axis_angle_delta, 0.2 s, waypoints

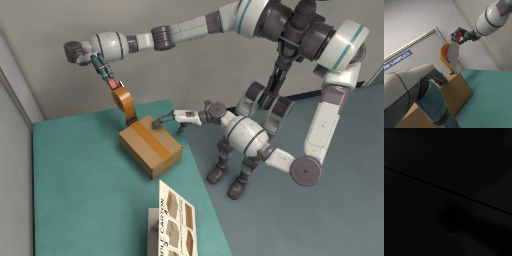R 549 -574 255, 12 89 -44, 10 43 90, 16, tips 22 41 153, 30 77 155, 5 76 155. L 481 -275 77, 43 -40 -81, -59 55 -59, 119, tips 21 14 152, 30 -129 154, 6 -130 154. Base. Camera 1120 206 1137, -54 -29 -79, -60 79 11

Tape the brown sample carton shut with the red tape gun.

right position: 0.2 0.6 -1.4; rotation: 0.99 -0.10 0.13 1.7; gripper: 0.0; thumb: 0.3 3.0 -1.1; index: -0.1 -2.1 -0.8; middle: 0.1 -1.4 -0.7
left position: 0.1 0.1 -0.6; rotation: 0.61 0.78 0.16 1.5; gripper: 11.9; thumb: 0.0 0.0 0.0; index: 0.0 -0.4 -0.2; middle: 0.0 0.2 0.1
base: 0.0 0.0 0.0
